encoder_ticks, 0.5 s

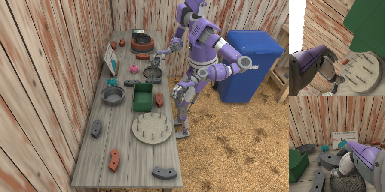R joints 15 34 -65 139 -42 -82 108, 317 -30 156, 48 44 -76, 83 -50 23, 40, tips 15 19 124, 20 75 125, 3 72 125, -13 73 122. L joints -50 40 44 133 -6 -29 49, 301 498 220, 45 42 -79, -84 -10 -53, 61, tips 15 -9 124, 21 -85 126, 4 -85 125, -12 -85 122. Torso joints 512. Base. Camera 691 1423 1109, -13 -73 -67, -98 18 1
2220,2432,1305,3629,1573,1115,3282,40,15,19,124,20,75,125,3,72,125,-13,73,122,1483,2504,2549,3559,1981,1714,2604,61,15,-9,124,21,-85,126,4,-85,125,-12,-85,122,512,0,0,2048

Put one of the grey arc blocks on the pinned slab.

2305,2247,1149,3511,1550,1075,3243,25,17,59,109,20,50,118,4,59,121,-12,69,121,1482,2502,2549,3559,1980,1715,2604,62,15,-8,124,21,-85,125,4,-85,125,-12,-85,122,512,0,0,2048
